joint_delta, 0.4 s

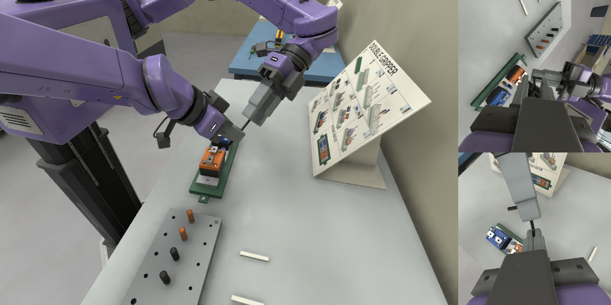R joints 136 38 43 127 -104 -27 64, 492 -44 180, 50 50 -71, 71 -71 0, 4. L joints 117 9 47 62 29 -97 11, 525 -15 216, -44 -56 -70, -50 -50 71, 26. Torso joints 772. Base. Camera 580 -408 471, -20 71 -68, 96 27 0

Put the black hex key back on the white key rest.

R500500500500500500501496 L501505505459523439529500 B500500500
